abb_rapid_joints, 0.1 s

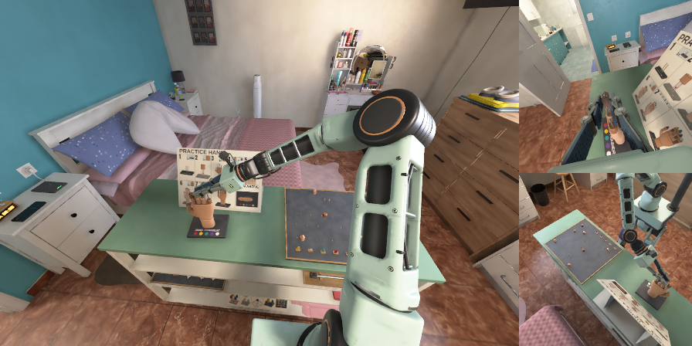R joints 17 45 48 109 56 33 -124, 452 404 1060, -6 87 -48, 100 7 0, 15. Torso joints 397. Base. Camera 4 142 1543, 76 6 -65, 8 -100 0
MoveAbsJ [17.0,44.5,48.4,108.9,55.6,33.5,-123.9], vmax, fine, tool0;
g_MoveTo 15.4;
Set_torso [396.9];
Set_base [0.0,0.0,0.0];

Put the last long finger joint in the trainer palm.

MoveAbsJ [17.0,44.6,48.4,108.9,55.6,33.4,-124.0], vmax, fine, tool0;
g_MoveTo 29.6;
Set_base [0.0,-0.1,0.0];
